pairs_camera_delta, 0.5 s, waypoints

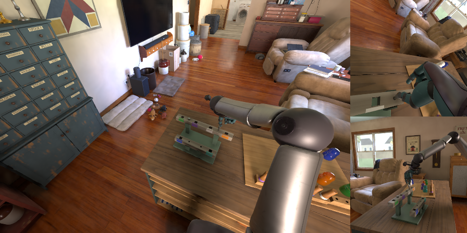R 291 42 823, 1 72 70, 87 -34 34, 12, tips 15 28 124, 15 66 125, 6 43 72, -10 41 65, -21 39 59. Base. Camera 797, 0 -72 -69

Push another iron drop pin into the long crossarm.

position x=+0 y=+26 z=+24 rotation rx=+0.0 ry=+0.1 rz=+0.0 grip=+1 thumb thumb_x=+0 thumb_y=+0 thumb_z=+0 index index_x=+0 index_y=+0 index_z=+0 middle middle_x=+0 middle_y=+1 middle_z=+1 ring ring_x=+0 ring_y=-1 ring_z=+1 little little_x=+0 little_y=+0 little_z=+0 | base forward=+0 left=+0 turn_left=+0.0
